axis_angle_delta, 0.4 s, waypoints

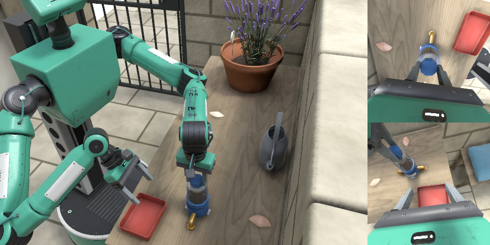R 544 -218 187, 57 12 -81, 21 -98 0, 85. L 667 -91 172, 0 1 -100, -98 -21 -1, 44. Camera 1003 -616 974, -43 61 -66, 84 54 -5

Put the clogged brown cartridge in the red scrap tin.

right position: 0.0 0.0 0.0; rotation: 0.64 0.77 0.02 0.1; gripper: 8.2
left position: 0.0 0.0 3.1; rotation: 0.00 -0.12 -0.99 0.2; gripper: 3.5
